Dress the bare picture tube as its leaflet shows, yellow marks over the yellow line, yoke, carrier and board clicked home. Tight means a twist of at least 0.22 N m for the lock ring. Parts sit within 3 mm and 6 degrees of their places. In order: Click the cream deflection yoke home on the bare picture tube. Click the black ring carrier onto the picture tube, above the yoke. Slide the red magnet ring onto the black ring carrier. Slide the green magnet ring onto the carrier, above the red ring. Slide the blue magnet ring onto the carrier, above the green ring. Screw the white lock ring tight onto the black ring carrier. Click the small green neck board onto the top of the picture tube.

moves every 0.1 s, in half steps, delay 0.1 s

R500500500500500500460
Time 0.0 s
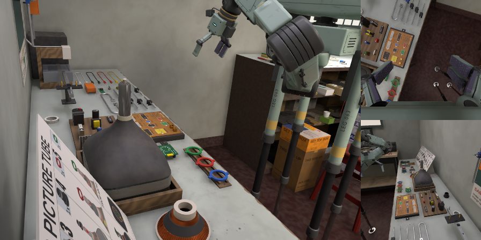C522 R525542511469591528573504568120e562517411

R499500488499496498460
R497502471498488497460
R493504451498478494460
R490506434497470492466
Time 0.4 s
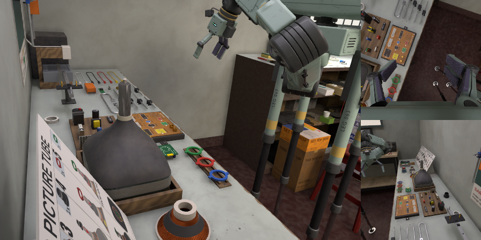C522 R525542507469591526569503572104e564517410

R489508422496464491500
R490510416496462491500
R489510415494462492500
R489510415493462493500
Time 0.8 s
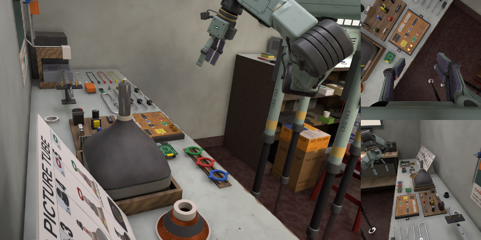C522 R522544491470594516549501587074e574518405

R490512416494462495500
R489516415492462496500
R488518413492462496500e544502489
R488518413491462497500
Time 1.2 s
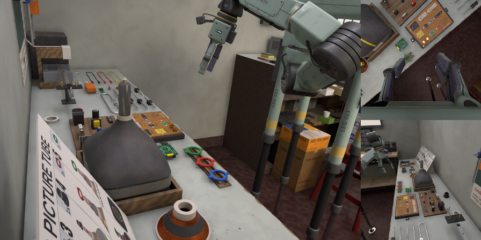C522 R520547473471596503524504597074e585518401

R489518418492462499500
R489518418490462500500
R489518418490462500500
R490520416488462501500
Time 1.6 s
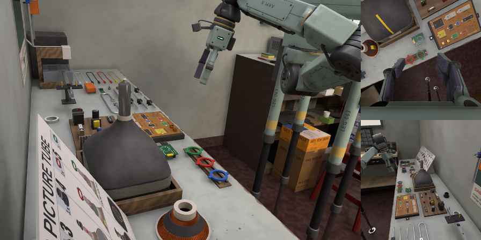C522 R518551456473596490497509599074e594518400

R492522418490464502500
R490522419489464505500
R489522418489464505500
R490522419489464505500
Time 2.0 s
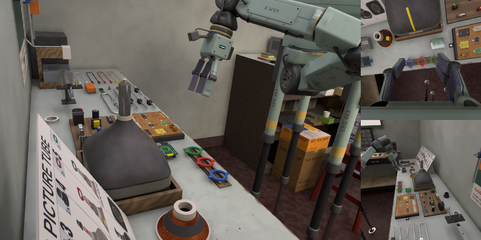C522 R515556437476594475467517593074e602516400

R490524419487464506500e513500501
R489524422487466509500
R489524425489468508500
R491524424489468508500
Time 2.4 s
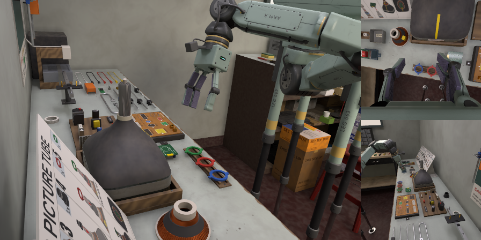C522 R513561420480590462445521581074e604516400

R491526424488468511500
R490526426488468511500
R490526426489468512500
R490528426488470514500
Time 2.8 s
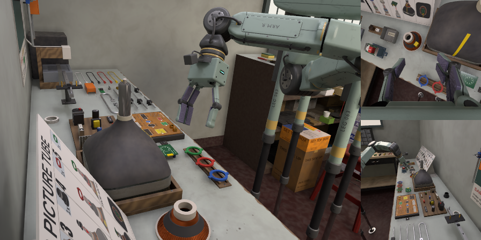C522 R511567404484585451426522563074e605516400

R491528428489470515500
R491528431489470515500
R490530434490470517500
R490532434488470518500
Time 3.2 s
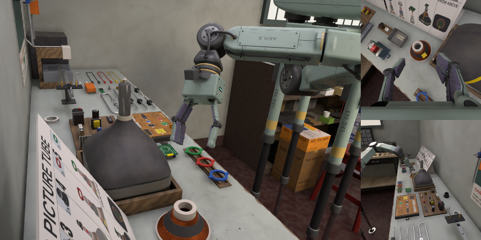C522 R509573389487580441412518544074e604519399

R491534435489470520500
R491534438490470521500
R493534444492472520500
R493532451493476517500
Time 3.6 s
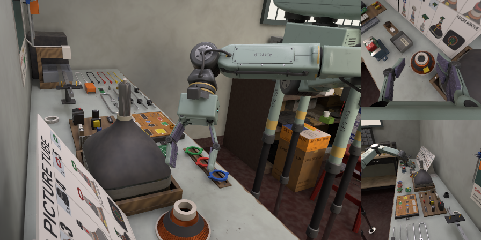C522 R508580376490574433403507522074e602525397

R494524463493482515500
R496516476495488511500
R498508487497494507500
hold
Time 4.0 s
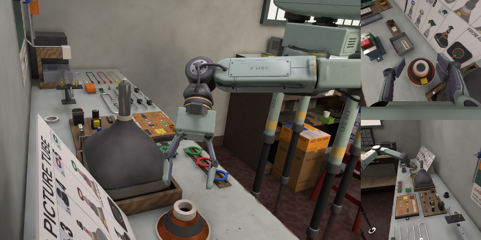C522 R507583370491571430401500513074e600528396

hold
hold
hold
R500516500
R500534500
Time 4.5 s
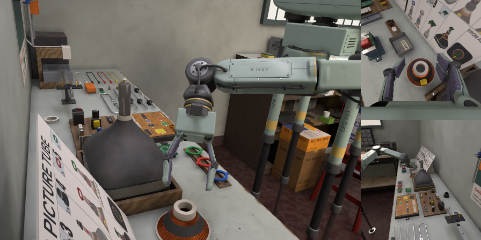C522 R507584370491571430401500513074e601529396

R500544500499498498500
R500542500
R500536500
R500530500
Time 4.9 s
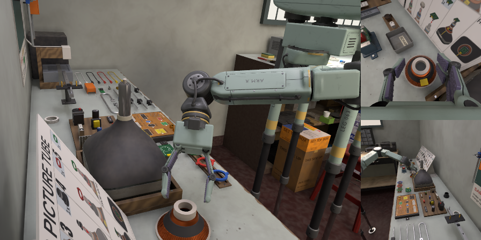C522 R507593370492570429401501512074e599533395

R500518500
hold
hold
hold
R500500500500500500462
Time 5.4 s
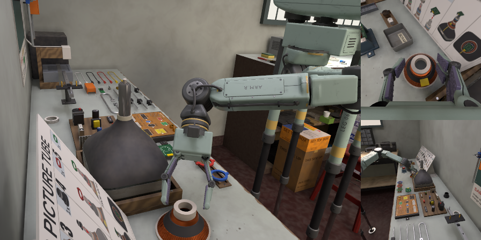C522 R507595370492570429401500512074e599534394

R500502500
hold
hold
hold
